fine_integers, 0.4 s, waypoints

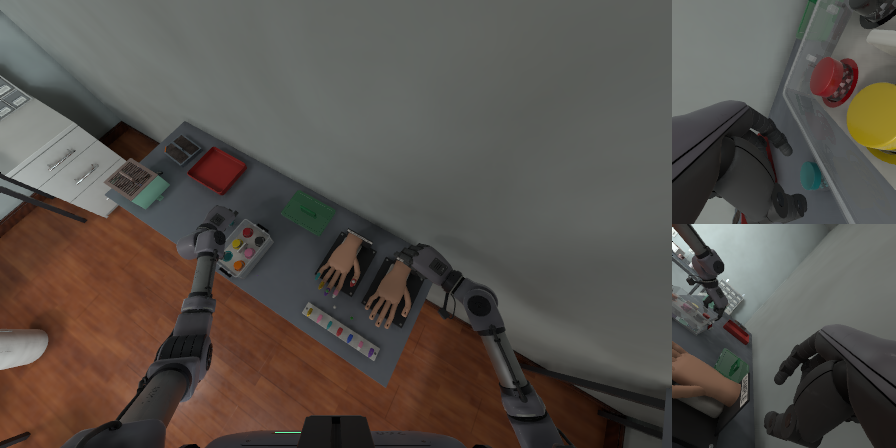R 381 -205 187, 45 38 -81, 50 65 58, 18, tips 15 24 124, 22 69 125, 5 44 74, -11 40 66, -27 37 60. L 566 427 51, 40 37 -84, -79 61 -11, 27, tips 15 -17 124, 23 -76 126, 5 -43 74, -11 -40 66, -27 -38 60. Base. Head 0 69. Camera 216 0 898, 36 0 -93, 0 -100 0
38071,-20537,18701,9273,25642,7733,1750,1473,2384,12391,2245,6907,12532,500,4362,7411,-1128,3981,6587,-2699,3737,5967,56627,42743,5119,-11725,22903,2058,2728,1502,-1730,12433,2307,-7576,12580,500,-4340,7418,-1130,-3991,6568,-2710,-3786,5950,0,0,0,10,11993

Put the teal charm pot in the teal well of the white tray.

38128,-20578,18724,9412,25633,7598,1675,1482,2382,12393,2227,6912,12530,500,4335,7325,-1149,3988,6556,-2701,3736,5976,56533,42693,2973,-11738,22897,2077,1581,1508,-2527,12435,2275,-6638,12583,500,-4330,7440,-1138,-3990,6577,-2737,-3780,5959,-2,-4,1,13,11983
